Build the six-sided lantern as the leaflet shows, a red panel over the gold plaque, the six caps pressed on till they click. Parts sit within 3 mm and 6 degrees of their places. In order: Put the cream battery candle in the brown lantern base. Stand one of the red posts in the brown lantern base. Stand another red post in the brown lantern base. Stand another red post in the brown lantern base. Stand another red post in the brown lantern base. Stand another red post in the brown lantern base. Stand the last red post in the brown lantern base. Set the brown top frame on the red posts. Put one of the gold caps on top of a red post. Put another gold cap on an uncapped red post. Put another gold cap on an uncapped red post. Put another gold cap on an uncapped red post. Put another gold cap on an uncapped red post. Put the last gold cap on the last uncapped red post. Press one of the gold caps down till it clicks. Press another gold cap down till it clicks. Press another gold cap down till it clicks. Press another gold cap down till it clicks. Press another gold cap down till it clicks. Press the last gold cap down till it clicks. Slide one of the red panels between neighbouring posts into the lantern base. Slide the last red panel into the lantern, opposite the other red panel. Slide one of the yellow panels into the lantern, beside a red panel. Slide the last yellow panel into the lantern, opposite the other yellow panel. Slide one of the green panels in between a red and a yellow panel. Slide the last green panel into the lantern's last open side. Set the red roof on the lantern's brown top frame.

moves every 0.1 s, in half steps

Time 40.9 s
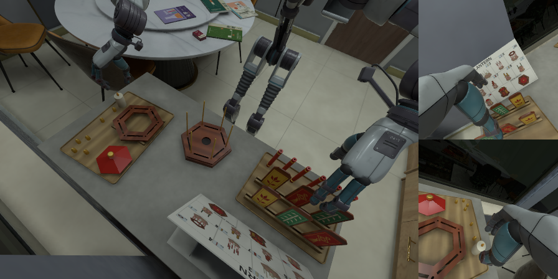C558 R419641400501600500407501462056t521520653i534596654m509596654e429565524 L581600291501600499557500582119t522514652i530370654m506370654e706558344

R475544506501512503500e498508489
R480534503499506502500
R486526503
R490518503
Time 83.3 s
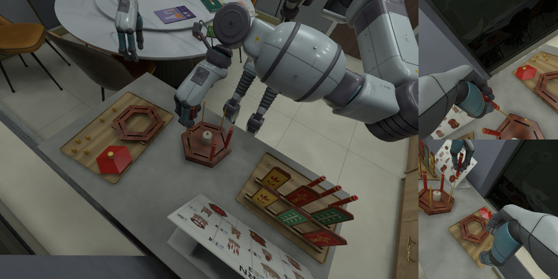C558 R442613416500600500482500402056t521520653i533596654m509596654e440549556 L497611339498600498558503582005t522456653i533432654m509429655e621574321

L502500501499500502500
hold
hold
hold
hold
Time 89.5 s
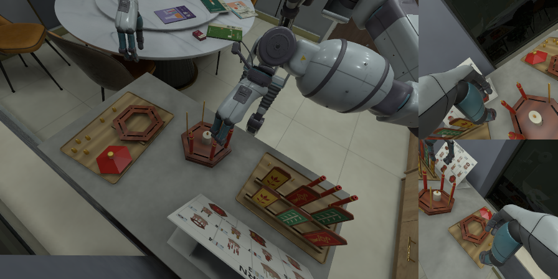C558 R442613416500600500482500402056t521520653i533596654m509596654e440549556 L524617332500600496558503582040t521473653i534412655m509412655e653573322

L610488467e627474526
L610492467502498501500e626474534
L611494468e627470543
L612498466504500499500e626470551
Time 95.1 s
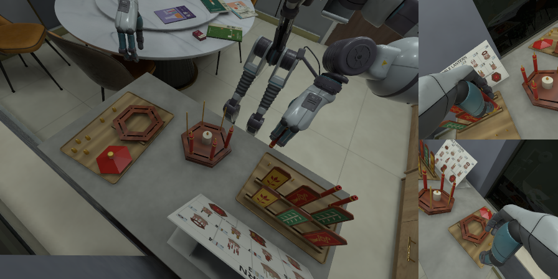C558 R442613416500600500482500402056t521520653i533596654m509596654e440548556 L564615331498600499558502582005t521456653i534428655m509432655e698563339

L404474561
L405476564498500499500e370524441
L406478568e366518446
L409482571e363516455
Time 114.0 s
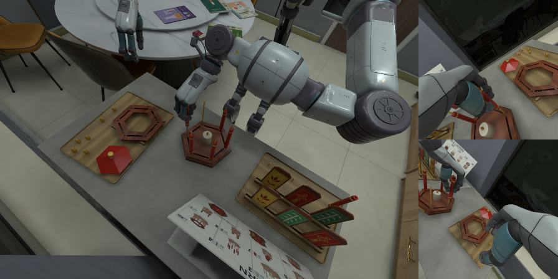C558 R442613416500600500482500402056t521520653i533596654m509596654e440548556 L494635360495600499558503582005t521455654i534427655m509432655e612586325

L501588498499500502500e512542513
L500576500e510536512
L500562500e507530509
L498540499
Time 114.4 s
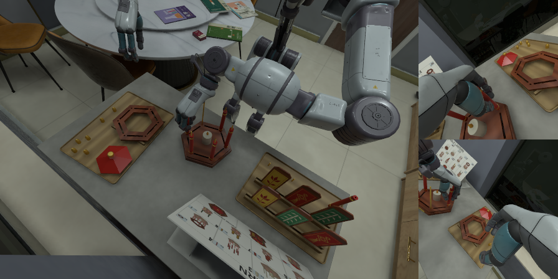C558 R442613416500600500482500402056t521520653i533596654m509596654e440548556 L494648360495600499558504582005t521455654i534427655m509433655e614593328

L502530501
L500514500
hold
L500500500
hold
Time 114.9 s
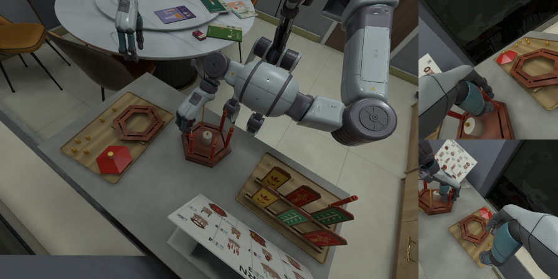C558 R442613416500600500482500402056t521520653i533596654m509596654e440548556 L494651360495600499558504582005t521455654i534427655m509432655e615595328

hold
Lt501497499i500502499m500501499
L500498500t500501500i500501500m500501500
Li500499500m500499500
hold
Lt500501500i500498500m500498500
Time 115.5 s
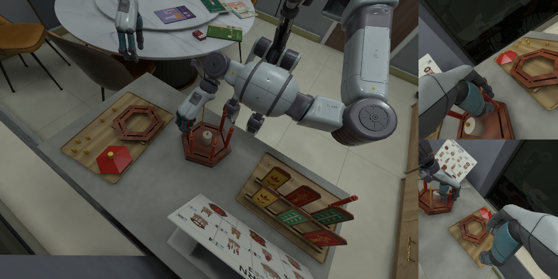C558 R442613416500600500482500402056t521520653i533596654m509596654e440548556 L494651360495600499558504582008t521457654i534426655m509431655e615595328

L500498500m500498500
L500490500t500505500i500495500m500494500
L500476500t500507500i499492500m500490500
L500452500t500509500i499490500m500488500
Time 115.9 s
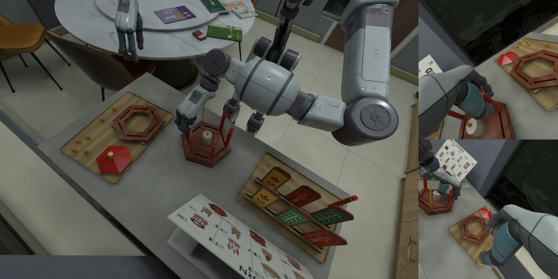C558 R442613416500600500482500402056t521520653i533596654m509596654e440548556 L494648360495600499558504582020t521462654i534420655m509424655e614594328

L500428500t501510500i499489500m500488500e491462488
L500412500t501509500i500491500m500490500e488452485
L500408500i500495500e488452485
L512422496t500503499i500499500e500462487
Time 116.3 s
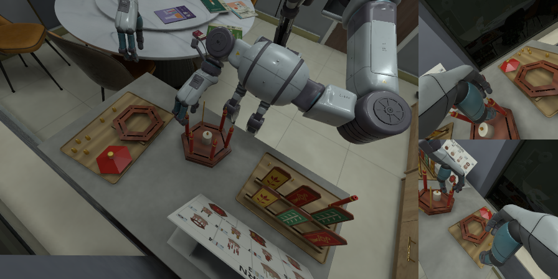C558 R442613416500600500482500402056t521520653i533596654m509596654e440548556 L494633360494600499557505582039t522471654i534410655m509413655e613587325

L526436488i500502500e522466487
L555454471e557470484
L581464459e589474483
L599474450e614476485
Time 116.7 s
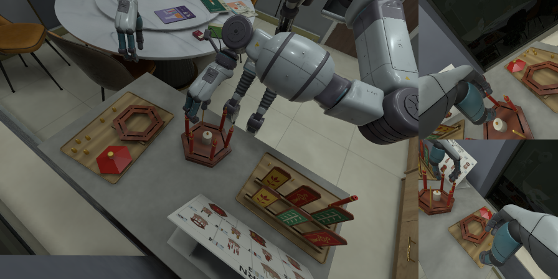C558 R441614416500600500482500402056t521520653i533596654m509596654e440548556 L503623356495600498558505582040t522472653i534412655m509412655e623580322

L606476447501500498500e624474493
L607482445e632474500
L607488445e635474508
L608494447503498497500e634474516
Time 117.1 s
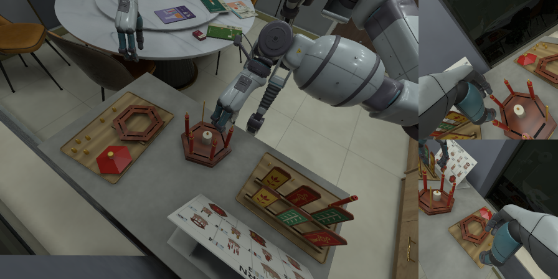C558 R442613416500600500482500402056t521520653i533596654m509596654e440548556 L525619345495600498558504581040t521472653i534412655m509412655e649575322

L609494445e636472523
L609494445e635470533
L609498445e634470542
L606496447501500498500e632462547
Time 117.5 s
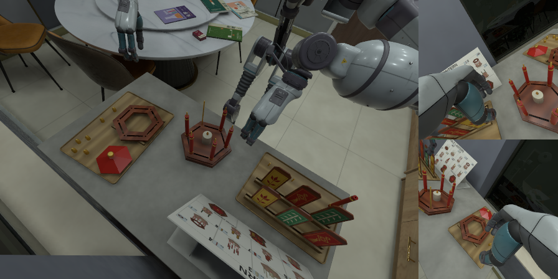C558 R442613416500600500482500402056t521520653i533596654m509596654e440548556 L549618333496600499557503582040t521472653i534412655m509412655e676570329

L607500445
L609502445
L609504445
L609506445503500499500
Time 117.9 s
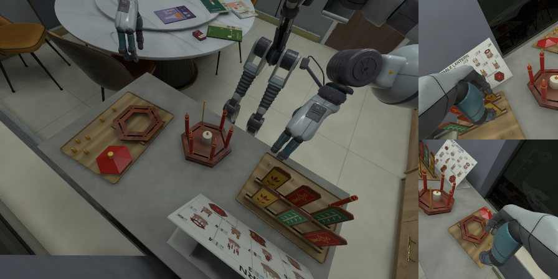C558 R442613416500600500482500402056t521520653i533596654m509596654e440548556 L568618324497600499558502582040t521472653i534412655m509412655e701562341

L609508445
L607508445
L607512445
L609514445501498498500
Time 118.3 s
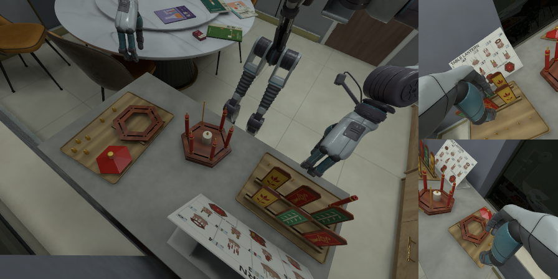C558 R442613416500600500482500402056t521520653i533596654m509596654e440548556 L592620311499600500558501582040t521472653i534412655m509412655e719555356

L609518445
L606520447
L606524447e546472561
L606530447
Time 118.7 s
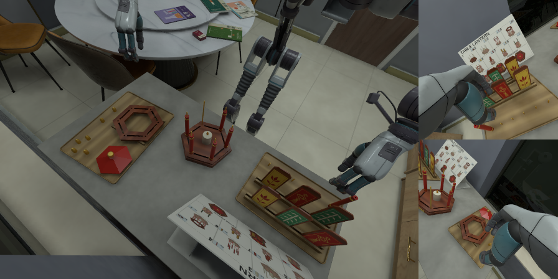C558 R442613416500600500482500402056t521520653i533596654m509596654e440548556 L614625301500600500558500582040t521472653i534412655m509412655e730547370

L602534447
L590542456
L572542464
L549536475
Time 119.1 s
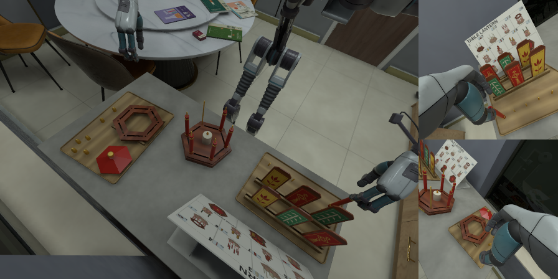C558 R442613416500600500482500402056t521520653i533596654m509596654e440548556 L631633293500600501558500582040t521472653i534412655m509412655e735544377

L529526485
L513514494499500497500
hold
hold
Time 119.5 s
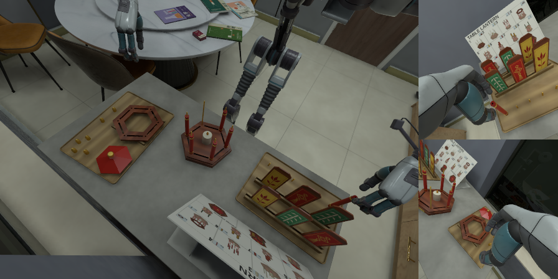C558 R442613416500600500482500402056t521520653i533596654m509596654e440548556 L633635291500600500558500582040t521472653i534412655m509412655e735543378

hold
L498508499t500497500i500504500m500504500
L500520500t500496500i500506500m500506500
L500540500t500496500i500506500
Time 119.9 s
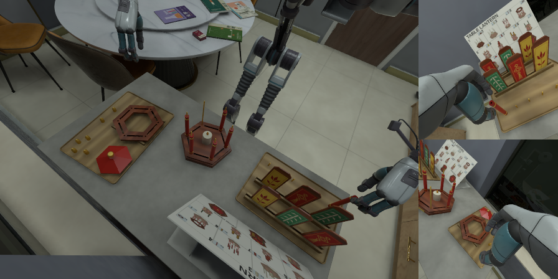C558 R442613416500600500482500402056t521520653i533596654m509596654e440548556 L633638291501600500558499582033t522469653i534416655m509416655e735543377

L500554500t500496501i500506500m500506500
L500568500t500497500i500506500m500506500
L500572500t500496500i500506500m500506500
L500562500t500495500i500506500m500506500
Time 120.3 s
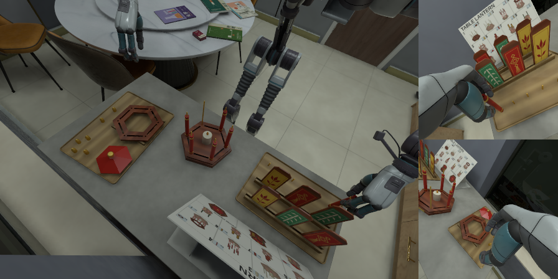C558 R442613416500600500482500402056t521520653i533596654m509596654e440548556 L633649291500600500558499582023t522466653i534422655m509422655e733546373

L500550500i500506500m500506500
L500536500t500495500i500506500m500506500
L500526500t500495500i500506500m500506500
Lt499494500i500507500m500506500
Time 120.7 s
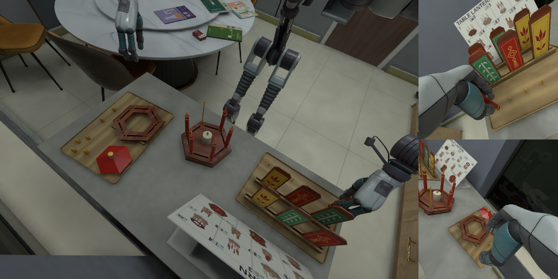C558 R442613416500600500482500402056t521520653i533596654m509596654e440548556 L633657291500600500558500582011t522460653i534429655m509429655e731548370

L500504500t499495500i500506500m500506500
Lt500497499i499502499m500502499
Lt501494498i499503498m499502498
Li499502498
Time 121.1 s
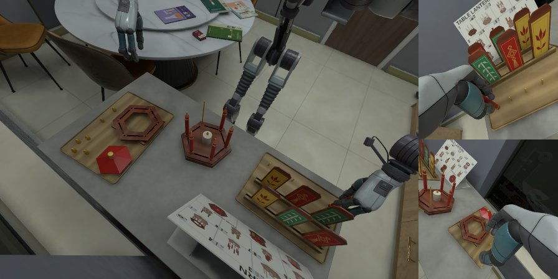C558 R442613416500600500482500402056t521520653i533596654m509596654e440548556 L633658291500600500558500582007t521459654i534432655m509432655e731548370

hold
hold
L500488500
L500474500
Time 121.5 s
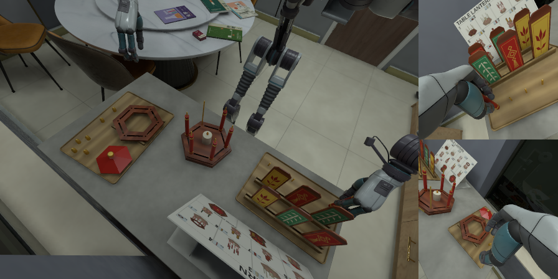C558 R442613416500600500482500402056t521520653i533596654m509596654e440548556 L633657291500600500558500582006t522458653i534431655m509432654e731548370

L500446500
L499424502e520482528
L500398500e523482536
L500386500499498502500
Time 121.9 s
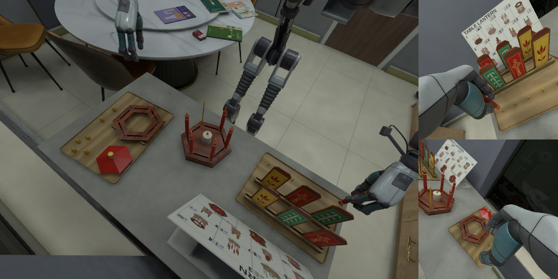C558 R442613416500600500482500402056t521520653i533596654m509596654e440548556 L633640291500600500558500582006t522458653i534431655m509432654e734545375

L499380502
L497380501
L487386506502498501500
L475392510
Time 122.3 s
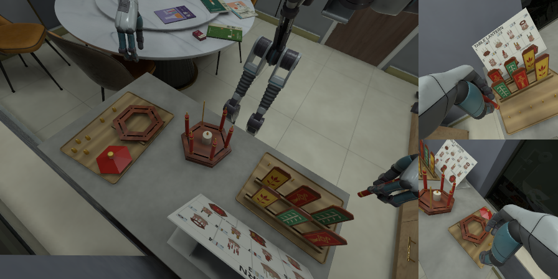C558 R442613416500600500482500402056t521520653i533596654m509596654e440548556 L632617292500600500556501583006t522458653i534431655m509432654e737541381

L455400520502498501500
L439406527
L423416536500498500500
L416422540500496500500
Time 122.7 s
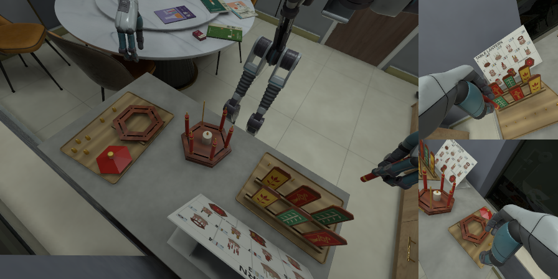C558 R442613416500600500482500402056t521520653i533596654m509596654e440548556 L621601297499600499555501583006t522458653i534431655m509432654e735542378

L410430544
L405434545
L405440547501498498500
L402446548501496498500
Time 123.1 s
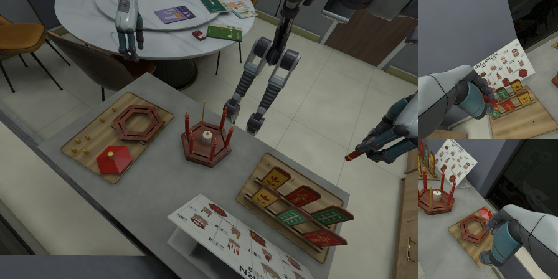C558 R442613416500600500482500402056t521520653i533596654m509596654e440548556 L601586307499600499553501585006t522458653i534431655m509432654e727547365

L401450552500496500500e422526410
L399454551500496500500e413522410
L398458553e401514409
L398464555501498498500e388512409
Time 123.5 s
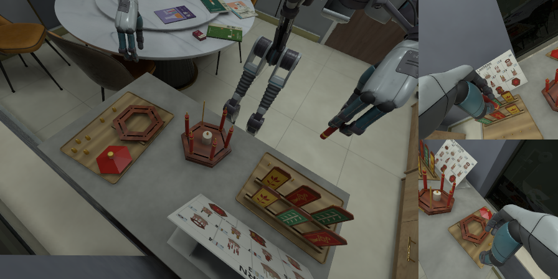C558 R442613416500600500482500402056t521520653i533596654m509596654e440548556 L581577317499600499550502586006t522458653i534431655m509432654e710552347

L397466557500496500500e378508414
L396474558e371506420
L396476560500498500500e364498428
L395484562501498498500e358494434
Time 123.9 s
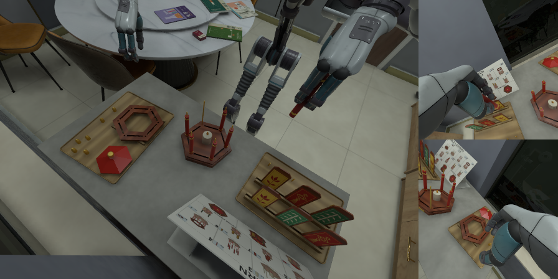C558 R442613416500600500482500402056t521520653i533596654m509596654e440548556 L560572329498600499548502588006t522458653i534431655m509432654e685553331

L397490563501496498500
L396496565500496500500
L398502565i499504499m500501500e366480465
L400510566498498499500e377446475
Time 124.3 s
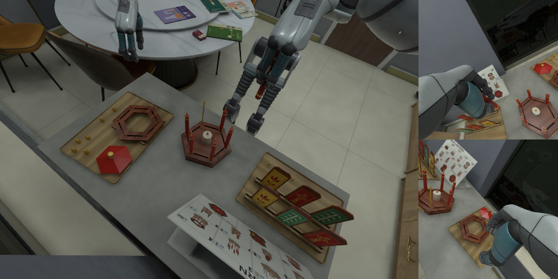C558 R442613416500600500482500402056t521520653i533596654m509596654e440548556 L540571341498600499546501589006t522458653i534431655m509432655e657551321

L406520568498496499500e386432485
L409530569e388434494
L414544569499498502500e390458499
L421558567499498502500e395466503
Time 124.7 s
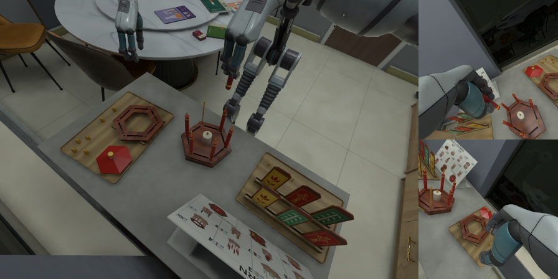C558 R442613416500600500482500402056t521520653i533596654m509596654e440548556 L521578355499600498544502590006t521458653i534431655m509432655e634539319

L430570564499498502500e398488506
L442580562500498500500e404512508
L456594558500498500500e412540509
L466596554499498502500e427550508
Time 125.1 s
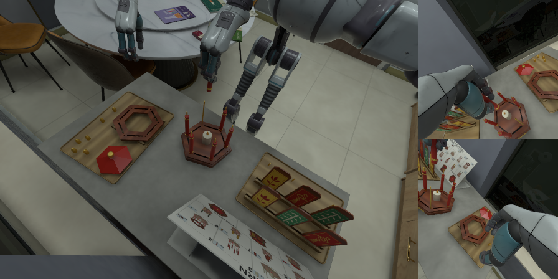C558 R442613416500600500482500402056t521520653i533596654m509596654e440548556 L510595367499600498543502590006t521458653i534431655m509432655e614540320

L478596545e444556508
L487582536t501496499m500501499e462550505
L496560524t501497499i499503499e477534505
L501540515
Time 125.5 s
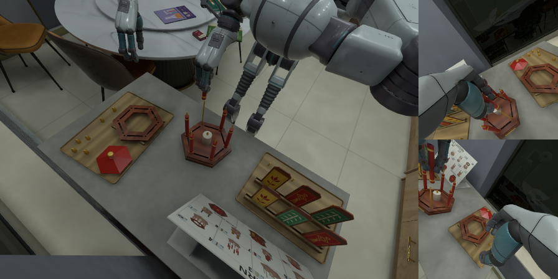C558 R442614416500600500482500402056t521520653i533596654m509596654e440548556 L508610374498600498543502590006t521458653i534431655m509432654e605550321

L500516506
hold
hold
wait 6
L500504500501500498500
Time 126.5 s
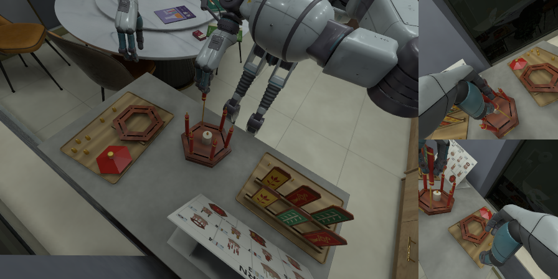C558 R442613416500600500482500402056t521520653i533596654m509596654e440548556 L508611375498600498543502590006t521458653i534431655m509432654e604551321

L502506501
L502508501503500497500
L502508501
L501514498503500499500
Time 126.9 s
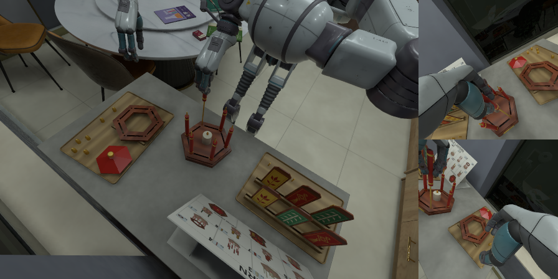C558 R442613416500600500482500402056t521520653i533596654m509596654e440548556 L508613375500600500543500590006t521458653i534431655m509432654e604552321

L501518498
L501520498
L500518500
L500512500
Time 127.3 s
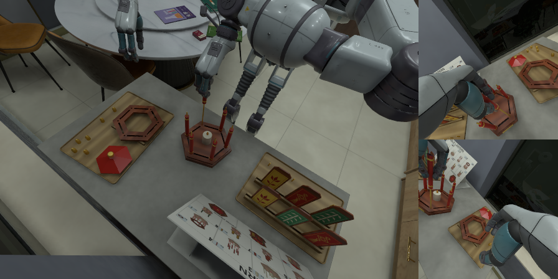C558 R442613416500600500482500402056t521520653i533596654m509596654e440548556 L508616375500600500543500590006t521458653i534431655m509432654e605554321

hold
hold
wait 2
L500510500
L500524500
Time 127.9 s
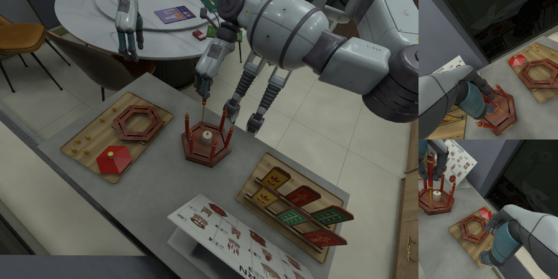C558 R442613416500600500482500402056t521520653i533596654m509596654e440548556 L508617375500600500543500590006t521458653i534431655m509432654e605555321

L500542500e499518502
L501556498e499524502
L501574498e499536504
L501588498e501550504
